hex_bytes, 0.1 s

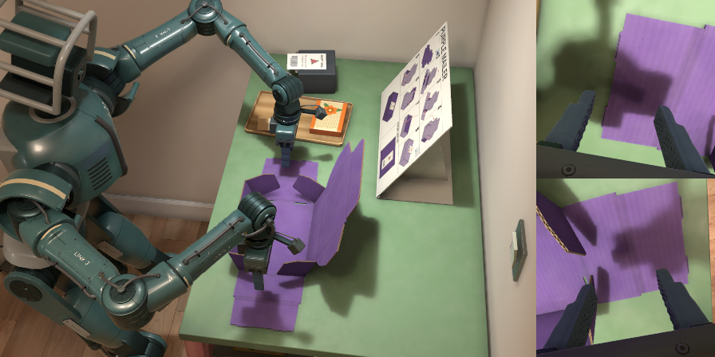R -53 1291 959, 1 100 3, -16 3 -99, 60. L 10 1353 1389, -1 100 -6, -16 -6 -99, 60. Base. Camera 1391, -2 72 69, 100 3 0

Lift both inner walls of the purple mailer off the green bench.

7FD8B389781F817801755800800800800800800755800800800
